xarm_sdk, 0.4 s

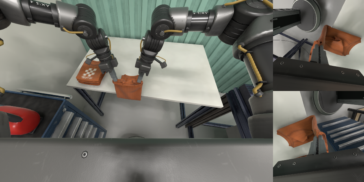R 466 -14 185, -22 25 -94, -97 7 25, 3. L 474 121 185, -25 -23 -94, 97 -7 -24, 2. Base. Head 0 58. Camera 119 1 621, 53 0 -85, 0 -100 0
right.set_servo_cartesian([465.9, -14.4, 185.1, 165.4, 13.3, -97.6])
right.set_gripper_position(26)
left.set_servo_cartesian([473.8, 121.2, 184.6, -165.5, 13.7, 89.2])
left.set_gripper_position(18)
base.move(0.0, 0.0, 0.0)
head.move(0.2, 57.9)

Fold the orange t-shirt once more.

right.set_servo_cartesian([514.1, -18.2, 165.7, 163.9, 13.2, -97.9])
right.set_gripper_position(28)
left.set_servo_cartesian([521.8, 116.8, 165.3, -163.7, 13.7, 89.9])
left.set_gripper_position(24)
